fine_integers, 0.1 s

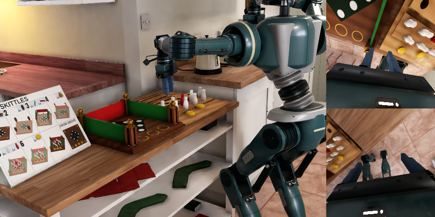R 389 -150 1048, 0 0 -100, 0 -100 0, 110. L 241 438 887, -8 -6 -100, 58 -82 0, 38. Base. Camera -1144 1167 1295, 85 -43 -30, -46 -89 -4
38913,-14995,104831,-31412,18,8,11000,24084,43820,88713,29631,9424,-1433,3759,0,0,0

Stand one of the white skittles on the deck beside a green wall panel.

38897,-14987,104850,-31411,13,5,11000,29206,42630,88716,30109,8287,-858,3759,-2,2,0
